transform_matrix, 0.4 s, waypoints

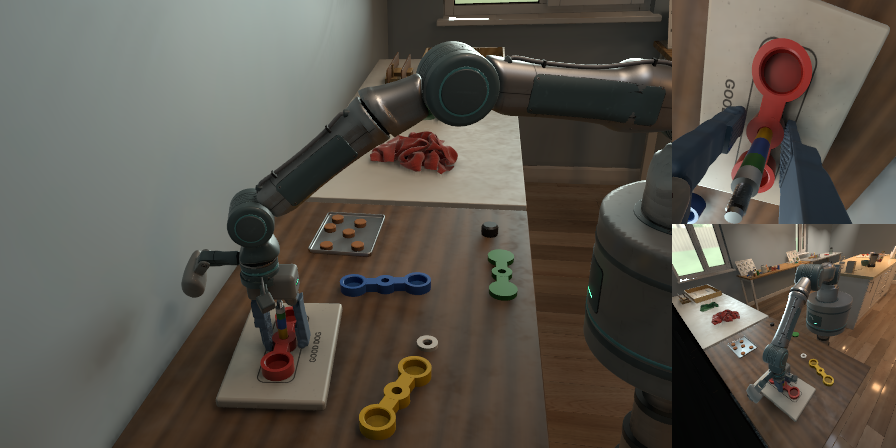R 694 282 36, -2 -4 -100, 97 25 -3, 47. Base. Camera 233 1086 725, 33 -83 -45, -94 -35 -6
matrix: -0.249 0.968 -0.016 0.694 0.968 0.248 -0.037 0.282 -0.032 -0.025 -0.999 0.036; gripper: 0.047
base: 0.000 0.000 0.000

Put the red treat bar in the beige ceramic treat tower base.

matrix: -0.249 0.968 -0.018 0.696 0.968 0.248 -0.038 0.282 -0.032 -0.027 -0.999 0.048; gripper: 0.056
